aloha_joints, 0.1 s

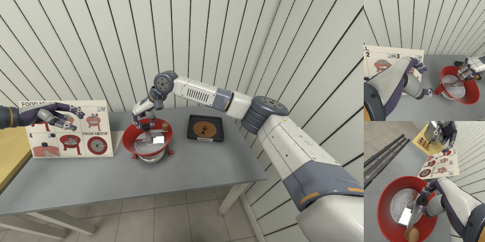R joints 83 14 -77 79 94 -65 -21, 559 92 1001, 0 0 -100, 12 99 0, 26, tips 15 25 124, 24 67 125, 6 67 125, -10 43 56, -22 42 51. L joints 43 82 -35 104 109 -49 34, 540 330 1075, 4 -73 -68, -100 -8 3, 55, tips 15 -12 124, 23 -82 125, 6 -82 126, -10 -40 66, -21 -39 60. Torso joints 680. Base. Camera 133 -11 1398, 74 -9 -67, -13 -99 0
[0.749, 1.423, -0.603, 1.821, 1.908, -0.849, 0.592, 0.57, 0.015, -0.012, 0.124, 0.023, -0.082, 0.125, 0.006, -0.082, 0.126, -0.010, -0.040, 0.066, -0.021, -0.039, 0.060, 1.455, 0.243, -1.350, 1.379, 1.643, -1.127, -0.373, 0.27, 0.015, 0.025, 0.124, 0.024, 0.067, 0.125, 0.006, 0.067, 0.125, -0.010, 0.043, 0.056, -0.022, 0.042, 0.051, 0.680, 0.000, 0.000, 0.000]

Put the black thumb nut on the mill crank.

[0.750, 1.422, -0.603, 1.821, 1.907, -0.849, 0.593, 0.58, 0.015, -0.012, 0.124, 0.024, -0.082, 0.125, 0.006, -0.082, 0.126, -0.010, -0.040, 0.066, -0.021, -0.039, 0.060, 1.460, 0.254, -1.364, 1.409, 1.604, -1.104, -0.285, 0.12, 0.016, 0.039, 0.121, 0.023, 0.059, 0.124, 0.005, 0.060, 0.123, -0.011, 0.042, 0.056, -0.022, 0.042, 0.051, 0.680, 0.000, 0.000, 0.000]
